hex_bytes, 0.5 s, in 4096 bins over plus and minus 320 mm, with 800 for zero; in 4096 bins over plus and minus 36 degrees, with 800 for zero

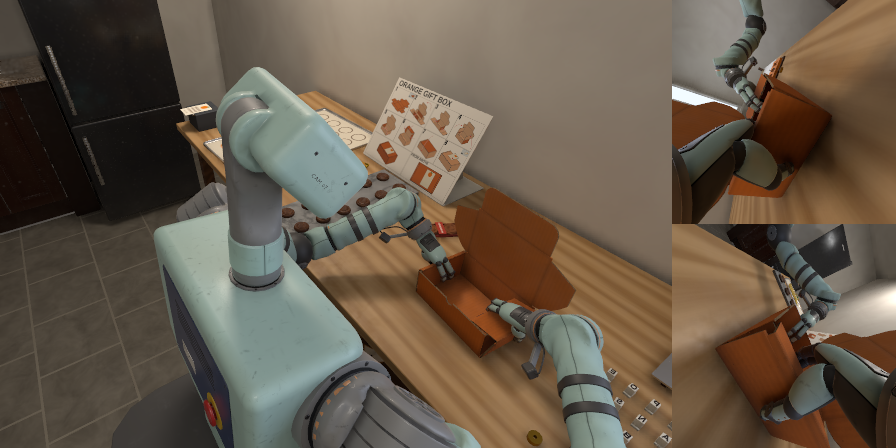R 362 716 573, 18 92 35, -51 -22 83, 55, tips 11 12 106, 16 85 102, 3 75 104. L 261 736 755, 36 93 1, -47 17 87, 3, tips 10 -37 101, 19 -52 104, 2 -53 107. Base. Camera 757, 0 61 79, 100 0 0

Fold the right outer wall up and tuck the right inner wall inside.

7EA83578466384C8093447FA7A38037FC87B7F77FF84C8007FE7FF803800800800FE6800800800800800800800800800800800800
